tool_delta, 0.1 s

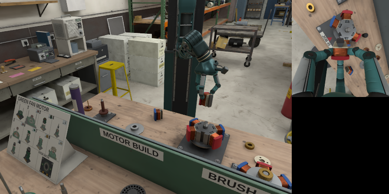R 245 407 764, -5 97 -23, -100 -6 -2, 25, tips 0 -27 151, 23 13 151, -7 4 151. Base. Camera 1383, -1 47 88, 100 3 0

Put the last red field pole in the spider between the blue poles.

R504488510501487535486t500530483i464480474m535479465 B500500500
